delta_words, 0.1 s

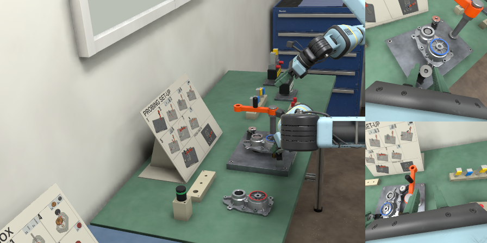R 328 676 1816, -72 67 18, 24 0 97, 33. L 277 815 1524, -27 72 64, 92 0 39, 33. Base. Camera 902, -3 41 91, 100 8 0

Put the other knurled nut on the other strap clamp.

R right 0 L right 0 open 9 B500500500
